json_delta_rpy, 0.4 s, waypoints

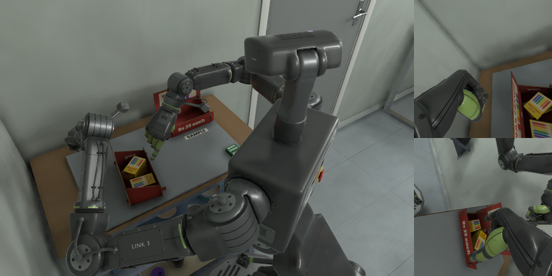R 434 -18 162, 26 5 -96, -19 98 0, 60, tips 15 -5 125, 15 98 126, 6 43 74, -10 40 66, -21 39 59. L 558 150 228, 13 -13 -98, -99 5 -14, 0, tips 21 -44 80, 17 -47 124, 6 -44 74, -10 -40 66, -22 -38 60. Base. Camera -108 555 902, 39 -63 -67, -85 -53 0

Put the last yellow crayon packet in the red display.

{"right": {"position": {"x": -24.8, "y": -13.0, "z": 11.9}, "rotation": {"roll": -0.1, "pitch": 0.5, "yaw": 0.1}, "thumb": {"thumb_x": 0.3, "thumb_y": 0.0, "thumb_z": 0.0}, "index": {"index_x": 0.0, "index_y": -0.5, "index_z": 0.0}, "middle": {"middle_x": 0.0, "middle_y": 0.1, "middle_z": -0.2}, "ring": {"ring_x": -0.1, "ring_y": -0.1, "ring_z": 0.0}, "little": {"little_x": -0.5, "little_y": 0.3, "little_z": -0.2}}, "left": {"position": {"x": 0.2, "y": 0.0, "z": 0.0}, "thumb": {"thumb_x": 0.0, "thumb_y": -0.1, "thumb_z": 0.1}, "index": {"index_x": -0.2, "index_y": -0.6, "index_z": 1.0}, "middle": {"middle_x": 0.0, "middle_y": 0.0, "middle_z": -0.1}, "ring": {"ring_x": -0.1, "ring_y": 0.8, "ring_z": 0.7}, "little": {"little_x": 0.0, "little_y": 0.0, "little_z": -0.1}}, "base": {"forward": 0.1, "left": 0.1, "turn_left": 0.0}}
